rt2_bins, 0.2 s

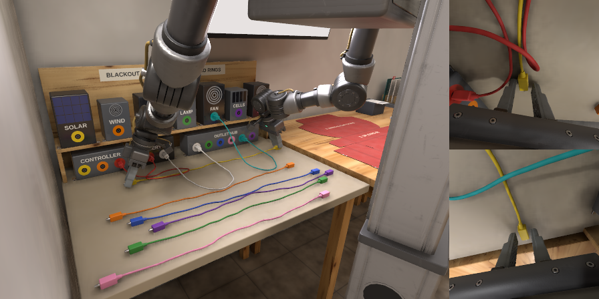R 381 -462 26, -15 -38 -91, 93 -37 0, 25. L 592 111 17, 23 33 -91, -81 59 1, 28. Base. Camera -107 530 437, 57 -73 -38, -79 -62 2

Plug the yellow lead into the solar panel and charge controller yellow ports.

0 128 128 123 128 128 128 197 126 122 127 128 128 128 191 128 128 128
